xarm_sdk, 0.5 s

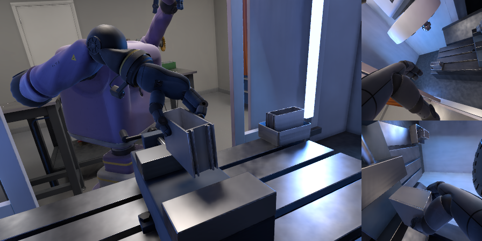R 637 -580 201, 43 -55 -71, 74 67 -6, 39, tips 17 15 105, 26 69 106, 7 69 106. L 406 -79 460, 0 0 -100, -100 0 0, 83, tips 17 11 104, 26 -92 107, 7 -92 107. Camera 786 -907 336, -39 86 -33, 92 38 -11
right.set_servo_cartesian([636.7, -579.8, 201.3, -174.8, 44.1, 135.5])
right.set_gripper_position(396)
right.move_thumb(16.9, 14.5, 105.5)
right.move_index(26.3, 68.6, 106.5)
right.move_middle(7.2, 68.6, 106.5)
left.set_servo_cartesian([406.5, -79.3, 459.6, 179.9, 0.1, -90.0])
left.set_gripper_position(850)
left.move_thumb(16.7, 10.8, 104.2)
left.move_index(26.3, -91.8, 106.6)
left.move_middle(7.2, -91.8, 106.6)

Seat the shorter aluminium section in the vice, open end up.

right.set_servo_cartesian([638.9, -580.0, 156.7, -171.1, 45.0, 135.9])
right.set_gripper_position(245)
right.move_thumb(19.1, 42.6, 97.4)
right.move_index(26.3, 45.4, 98.8)
right.move_middle(7.2, 55.2, 103.7)
left.set_servo_cartesian([406.3, -79.3, 459.7, 180.0, 0.1, -89.9])
